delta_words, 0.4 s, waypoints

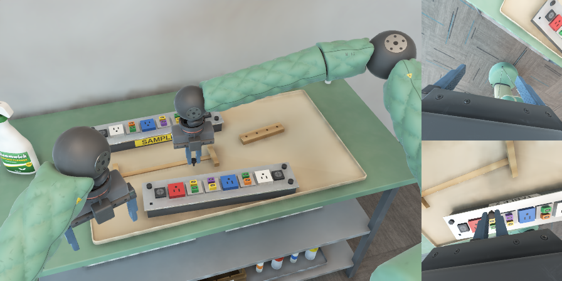R -41 886 824, 1 100 0, 98 -1 20, 14. L -199 691 458, 0 100 0, 83 0 55, 110. Camera 1004, 1 70 71, 100 -1 0

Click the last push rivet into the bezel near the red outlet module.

R left 103 down 8 near 95 tipaway 0 close 14 L right 0 tipaway 0
